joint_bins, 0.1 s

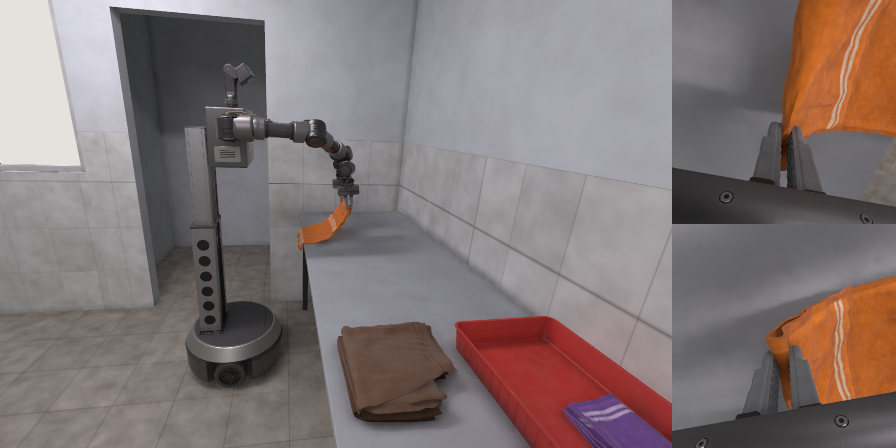R joints 91 0 -126 57 -56 15 63, 649 -107 203, 10 0 -100, -100 0 -10, 12. L joints 91 -2 -128 55 -56 16 64, 650 92 203, 10 1 -100, -100 0 -10, 7. Torso joints 912. Base. Camera 310 -1749 638, 16 94 -30, 99 -15 4

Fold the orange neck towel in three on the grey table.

127 127 127 124 130 128 126 15 126 125 129 119 126 131 122 11 128 128 128 128
